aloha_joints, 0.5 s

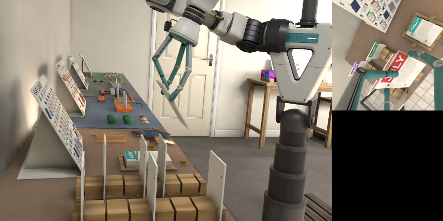R joints 117 42 -106 95 -96 91 94, 605 -232 1090, 29 -28 -92, -65 64 -40, 88, tips 0 23 184, 57 30 202, -57 30 202. Torso joints 370. Base. Camera 1400 329 1222, -82 -54 -19, -56 82 6
[2.035, 0.736, -1.858, 1.651, -1.670, 1.587, 1.644, 0.51, 0.000, 0.023, 0.184, 0.057, 0.030, 0.202, -0.057, 0.030, 0.202, 0.370, 0.000, 0.000, 0.000]

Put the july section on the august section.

[1.910, 1.032, -1.827, 1.510, -1.402, 1.599, 1.236, 0.42, 0.000, 0.023, 0.184, 0.046, 0.029, 0.202, -0.047, 0.029, 0.202, 0.370, 0.000, 0.000, 0.000]
